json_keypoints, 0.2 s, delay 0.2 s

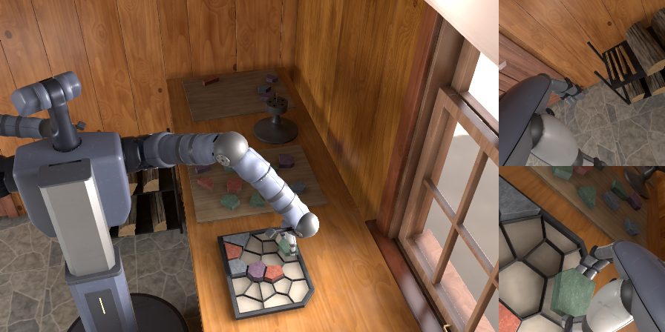R -169 -610 884, -1 -2 -100, 100 -4 -1, 54, tips 15 11 124, 24 80 125, 6 80 125, -10 43 56, -22 42 51. L 411 84 946, 0 0 -100, -99 -15 0, 85, tips 15 3 125, 24 -97 125, 6 -97 126, -10 -40 66, -21 -39 59. Base. Camera -1200 -203 2143, 74 -20 -64, -26 -97 0
{"right": {"points": [-167.8, -607.6, 1003.6, -205.9, -608.7, 883.9, -131.8, -611.9, 883.3], "thumb": [15.0, 11.1, 124.5], "index": [23.8, 80.4, 125.1], "middle": [6.3, 80.1, 125.1], "ring": [-10.1, 43.4, 55.6], "little": [-21.9, 42.1, 50.8]}, "left": {"points": [411.6, 83.1, 1065.6, 359.5, 75.8, 945.7, 463.4, 91.3, 945.6], "thumb": [15.4, 3.3, 124.6], "index": [24.1, -96.7, 125.4], "middle": [6.5, -96.8, 125.5], "ring": [-9.9, -40.1, 66.0], "little": [-21.3, -38.6, 59.4]}, "base": [0.0, 0.0, 0.000]}

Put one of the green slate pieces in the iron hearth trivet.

{"right": {"points": [-167.7, -608.0, 998.6, -198.5, -609.4, 878.9, -139.4, -612.0, 878.4], "thumb": [15.4, 25.2, 123.4], "index": [24.0, 74.9, 125.3], "middle": [6.0, 72.8, 124.1], "ring": [-10.2, 43.7, 55.4], "little": [-21.2, 41.2, 51.5]}, "left": {"points": [411.9, 83.3, 1065.3, 359.6, 75.9, 945.4, 463.8, 91.4, 945.3], "thumb": [15.5, 3.2, 124.6], "index": [24.0, -96.9, 125.4], "middle": [6.4, -97.0, 125.5], "ring": [-9.9, -40.0, 65.5], "little": [-20.6, -38.8, 58.9]}}
